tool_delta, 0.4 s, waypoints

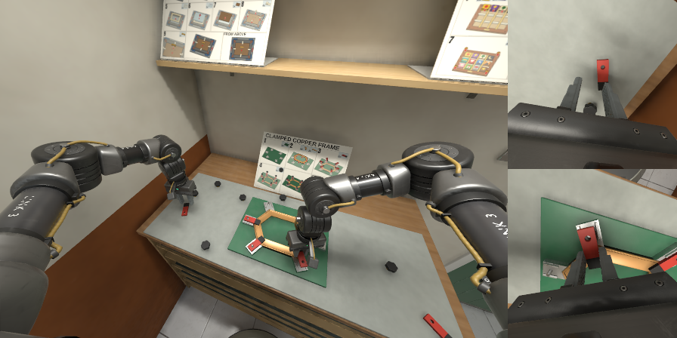R 164 614 264, 1 100 0, -99 1 -14, 23. L -303 613 489, 1 100 -1, -99 1 17, 36. Base. Camera 690, 0 65 76, 100 0 0

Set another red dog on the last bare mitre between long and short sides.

R499501507500500498477 L491525525500499466500 B500500500
